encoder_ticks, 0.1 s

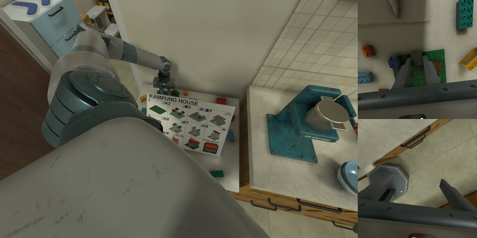R joints 122 64 -136 130 89 -69 61, 443 -359 311, 0 0 -100, 0 -100 0, 128. L joints 41 74 -79 85 87 -58 -127, 416 586 32, -10 -10 -99, -70 71 0, 31. Torso joints 830. Base. Head 51 59. Camera 97 54 800, 33 40 -85, 78 -63 0
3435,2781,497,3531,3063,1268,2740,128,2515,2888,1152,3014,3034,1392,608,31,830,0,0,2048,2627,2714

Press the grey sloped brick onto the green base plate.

3435,2781,497,3531,3063,1267,2740,128,2513,2888,1152,3024,3028,1395,619,1,830,0,0,2048,2626,2713
